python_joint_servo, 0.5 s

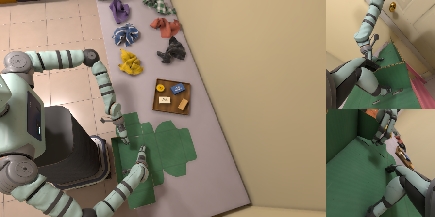R joints 43 54 -57 82 108 -50 -34, 490 -213 -2, 1 2 -100, 40 92 3, 81, tips 13 -32 89, 18 110 90, 4 111 91. L joints 75 29 -97 91 40 -13 44, 421 -94 44, 9 -29 -95, -25 92 -30, 37, tips 12 -14 104, 18 -64 105, 4 -63 105. Torso joints 320. Base. Camera 446 -418 1180, 19 37 -91, 96 -25 10
right.servo_j([0.757, 0.937, -0.998, 1.438, 1.892, -0.875, -0.599])
right.gripper.move(0.081)
right.move_thumb(0.013, -0.032, 0.089)
right.move_index(0.018, 0.110, 0.090)
right.move_middle(0.004, 0.111, 0.091)
left.servo_j([1.313, 0.510, -1.697, 1.597, 0.703, -0.219, 0.770])
left.gripper.move(0.037)
left.move_thumb(0.012, -0.014, 0.104)
left.move_index(0.018, -0.064, 0.105)
left.move_middle(0.004, -0.063, 0.105)
torso.move(0.320)
base.move(0.000, 0.000, 0.000)

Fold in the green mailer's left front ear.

right.servo_j([0.755, 0.923, -1.007, 1.418, 1.891, -0.884, -0.608])
right.move_thumb(0.013, -0.029, 0.092)
right.move_middle(0.006, 0.099, 0.097)
left.servo_j([1.880, 0.030, -2.290, 1.351, 0.861, 0.210, 1.006])
left.gripper.move(0.035)
left.move_thumb(0.013, -0.017, 0.104)
torso.move(0.319)
